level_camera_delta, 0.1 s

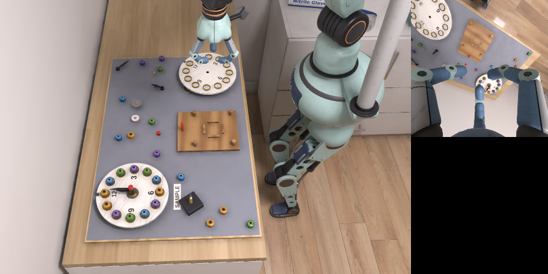R 25 753 820, 1 100 1, 0 1 -100, 38, tips 0 -33 136, 21 12 133, -21 12 133. Base. Camera 1126, 0 81 59, 100 0 0

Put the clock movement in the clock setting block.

R488500446499501500492t500508497i498498500m502498500
